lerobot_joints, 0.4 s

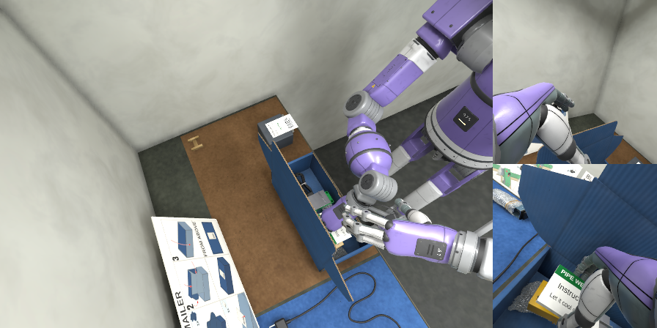R joints 57 2 -61 85 9 -87 60, 496 87 143, -1 1 -100, 100 2 -1, 69, tips 15 5 124, 21 88 125, 4 88 125, -12 88 122. L joints 62 46 -18 106 88 -68 38, 496 131 475, -2 -77 -64, -95 21 -22, 96, tips 15 12 123, 21 -106 124, 4 -106 125, -13 -107 122. Torso joints 522. Base. Camera 745 205 1020, -10 -45 -89, -91 40 -10
{"right_j1.pos": 57.0, "right_j2.pos": 2.0, "right_j3.pos": -61.1, "right_j4.pos": 84.9, "right_j5.pos": 9.4, "right_j6.pos": -86.8, "right_j7.pos": 59.8, "right_grip.pos": 72, "right_thumb_x.pos": 15.4, "right_thumb_y.pos": 4.5, "right_thumb_z.pos": 124.4, "right_index_x.pos": 21.0, "right_index_y.pos": 88.4, "right_index_z.pos": 125.4, "right_middle_x.pos": 3.6, "right_middle_y.pos": 88.4, "right_middle_z.pos": 125.0, "right_ring_x.pos": -12.2, "right_ring_y.pos": 88.2, "right_ring_z.pos": 121.6, "left_j1.pos": 62.4, "left_j2.pos": 45.8, "left_j3.pos": -18.3, "left_j4.pos": 105.8, "left_j5.pos": 87.5, "left_j6.pos": -68.2, "left_j7.pos": 37.8, "left_grip.pos": 100, "left_thumb_x.pos": 15.0, "left_thumb_y.pos": 12.0, "left_thumb_z.pos": 123.1, "left_index_x.pos": 21.1, "left_index_y.pos": -105.6, "left_index_z.pos": 124.2, "left_middle_x.pos": 4.0, "left_middle_y.pos": -106.2, "left_middle_z.pos": 125.3, "left_ring_x.pos": -12.6, "left_ring_y.pos": -106.9, "left_ring_z.pos": 121.5, "t1.pos": 521.9, "forward.pos": 0.0, "left.pos": 0.0, "turn_left.pos": 0.0}

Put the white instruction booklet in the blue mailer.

{"right_j1.pos": 54.0, "right_j2.pos": 1.6, "right_j3.pos": -62.5, "right_j4.pos": 79.6, "right_j5.pos": 6.6, "right_j6.pos": -80.1, "right_j7.pos": 60.8, "right_grip.pos": 57, "right_thumb_x.pos": 14.9, "right_thumb_y.pos": 23.5, "right_thumb_z.pos": 123.4, "right_index_x.pos": 20.8, "right_index_y.pos": 78.4, "right_index_z.pos": 125.5, "right_middle_x.pos": 3.8, "right_middle_y.pos": 82.2, "right_middle_z.pos": 124.2, "right_ring_x.pos": -12.0, "right_ring_y.pos": 85.9, "right_ring_z.pos": 121.7, "left_j1.pos": 62.4, "left_j2.pos": 45.8, "left_j3.pos": -18.3, "left_j4.pos": 105.8, "left_j5.pos": 87.5, "left_j6.pos": -68.2, "left_j7.pos": 37.8, "left_grip.pos": 100, "left_thumb_x.pos": 15.0, "left_thumb_y.pos": 12.0, "left_thumb_z.pos": 123.1, "left_index_x.pos": 21.1, "left_index_y.pos": -105.6, "left_index_z.pos": 124.2, "left_middle_x.pos": 4.0, "left_middle_y.pos": -106.2, "left_middle_z.pos": 125.3, "left_ring_x.pos": -12.6, "left_ring_y.pos": -106.9, "left_ring_z.pos": 121.5, "t1.pos": 521.9, "forward.pos": 0.2, "left.pos": -0.2, "turn_left.pos": 0.0}
